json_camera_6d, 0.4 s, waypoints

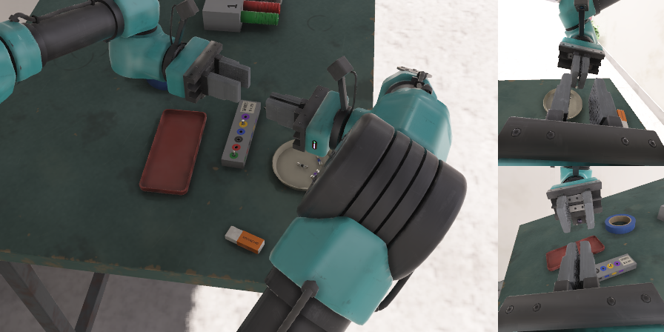R 42 -93 905, -89 -32 33, 46 -70 55, 4. L -18 -130 905, 90 34 -26, -43 70 -57, 26. Camera 804, -3 -62 -78
{"right": {"position": [0.042, -0.093, 0.905], "rotation": [-0.053, -0.638, -0.768, 0.457, -0.699, 0.549], "gripper": 0.004}, "left": {"position": [-0.018, -0.130, 0.905], "rotation": [0.012, -0.631, -0.776, -0.429, 0.697, -0.574], "gripper": 0.026}}

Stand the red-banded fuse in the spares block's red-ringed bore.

{"right": {"position": [0.032, -0.100, 0.905], "rotation": [-0.015, -0.622, -0.783, 0.449, -0.704, 0.551], "gripper": 0.000}, "left": {"position": [-0.011, -0.133, 0.899], "rotation": [-0.043, -0.627, -0.778, -0.450, 0.707, -0.545], "gripper": 0.026}}
